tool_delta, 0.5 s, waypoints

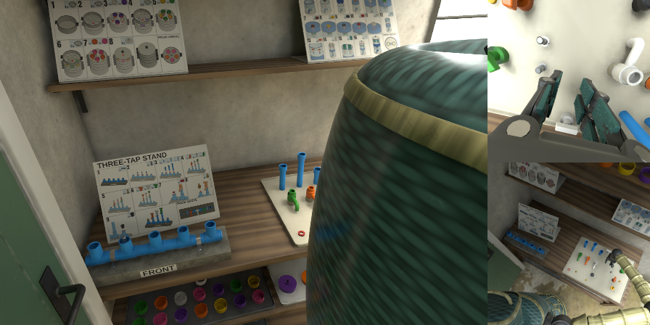R 429 628 1033, 0 100 0, -97 0 -24, 33. Base. Camera 722, -2 48 88, 100 4 0

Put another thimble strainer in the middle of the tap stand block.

R488437520501500500500 B500500500
